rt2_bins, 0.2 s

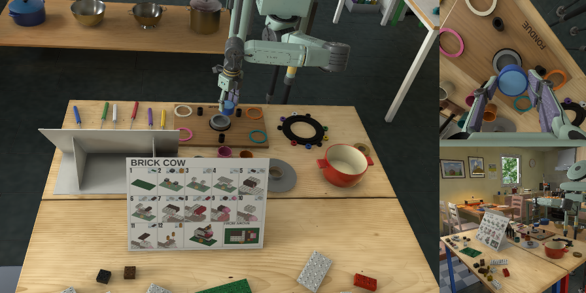R 528 -239 125, 0 1 -100, -69 73 1, 57. Base. Camera 1750 -464 1139, -69 12 -71, 8 99 9

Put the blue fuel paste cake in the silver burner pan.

0 128 116 109 128 128 128 140 128 128 128
